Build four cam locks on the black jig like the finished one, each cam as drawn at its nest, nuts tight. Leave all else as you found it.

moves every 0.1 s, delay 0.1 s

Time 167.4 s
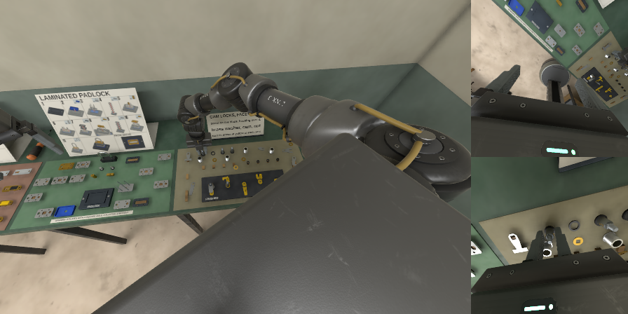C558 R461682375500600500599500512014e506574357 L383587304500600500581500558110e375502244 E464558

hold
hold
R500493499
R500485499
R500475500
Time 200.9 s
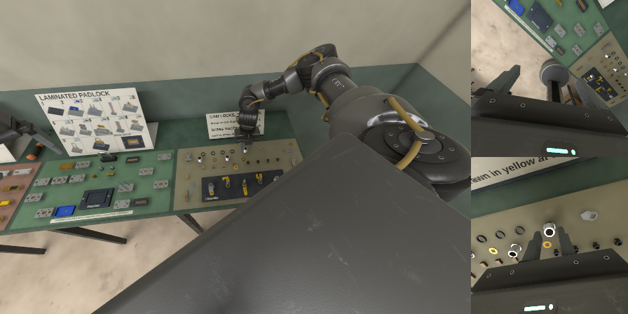C558 R515679380500600500599500512032e561570370 L383587304500600500581500558110e375502244 E464558

R500506500
R500503499
hold
R500500500
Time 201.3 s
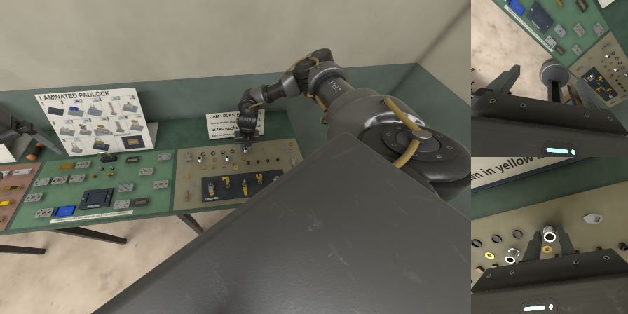C558 R515682380500600500599500512032e560572370 L383587304500600500581500558110e375502244 E464558

R500500500500500500468
hold
hold
R500499500
hold
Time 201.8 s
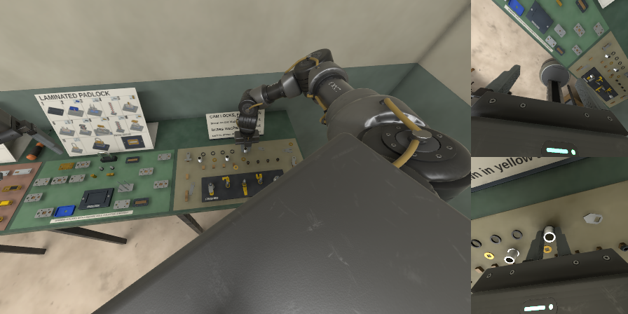C558 R515682380500600500599500512021e560572370 L383587304500600500581500558110e375502244 E464558

hold
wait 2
R500492500
R500483500
R500472499
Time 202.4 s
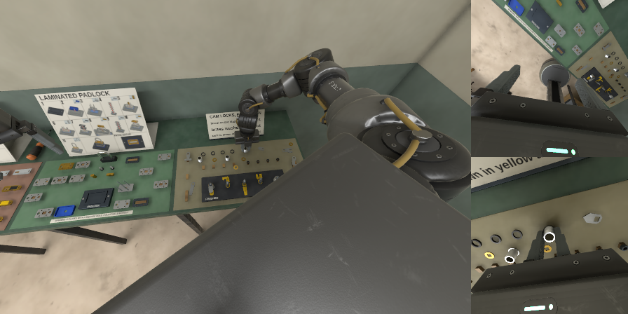C558 R515681380500600500599500512021e561571370 L383587304500600500581500558110e375502244 E464558

R500466497
R500469489e507480503
R499479479
R498490465
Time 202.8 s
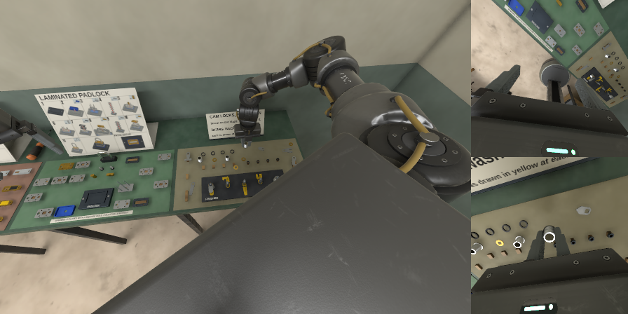C558 R515668377500600500599500512021e565562371 L383587304500600500581500558110e375502244 E464558

R497496454
R496500444
R495500440
R496500442e480510500
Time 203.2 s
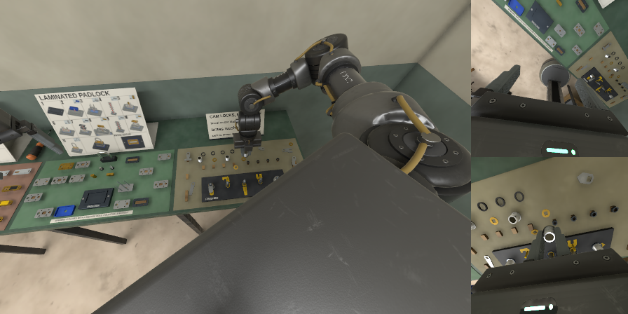C558 R514666360500600500599500511021e564564371 L383586304500600500581500558110e375502244 E464558

R497500449e477509500
R497500461
R498501472
R499503483
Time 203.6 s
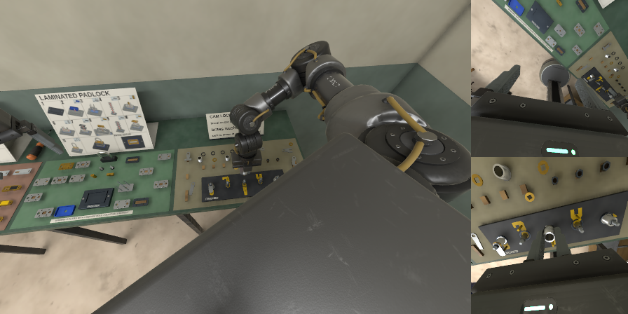C558 R513666338500600500599500512021e556568371 L383587304500600500581500558110e375502244 E464558

R500504490
R500503496
hold
hold
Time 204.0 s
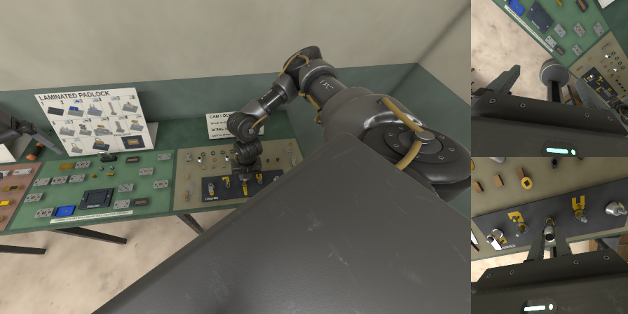C558 R512667333500600500599500512021e552571370 L383586304500600500581500558110e375502244 E464558

hold
R500503500
R500507500
R501511500
R500512500
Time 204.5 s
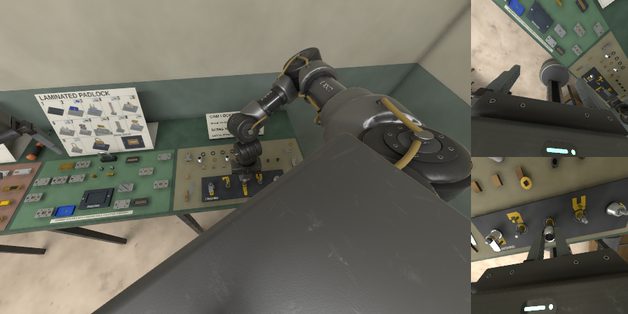C558 R512669333500600500599500512021e552572370 L383587304500600500581500558110e375502244 E464558

R500510500
R500507500
R500505500
R500503500
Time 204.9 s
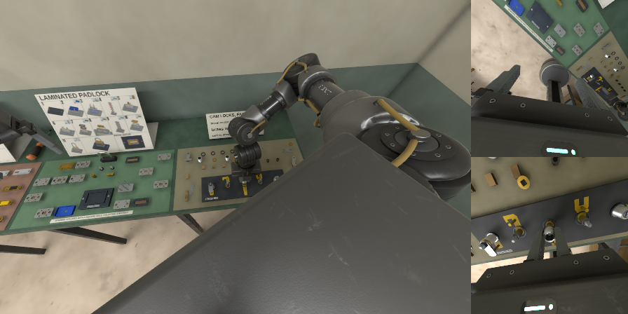C558 R512673333500600500599500512021e553575369 L383586304500600500581500558110e375502244 E464558

hold
hold
hold
R500503499
R500507499
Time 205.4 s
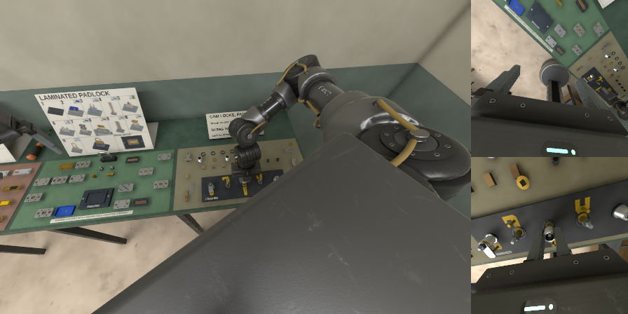C558 R512674333500600500599500512021e553575369 L383586304500600500581500558110e375502244 E464558

R500511500
R500513500
R500510500
R500506500
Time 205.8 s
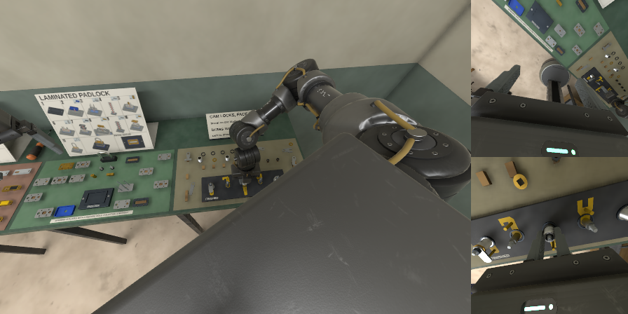C558 R512678333500600500599500512021e553579368 L383587304500600500581500558110e375502244 E464558

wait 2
R500500500
hold
R500500500500500500510
R500500500500500500508
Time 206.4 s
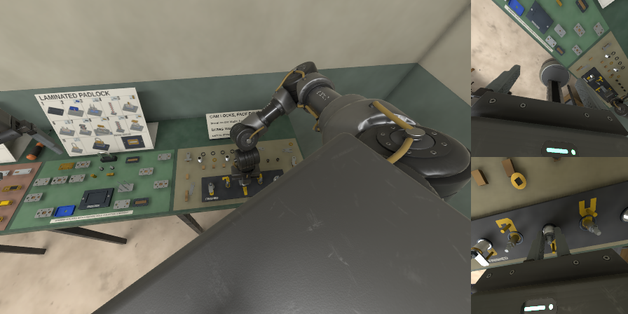C558 R512680333500600500599500512021e553580368 L383587304500600500581500558110e375502244 E464558

hold
hold
hold
hold
R500492500
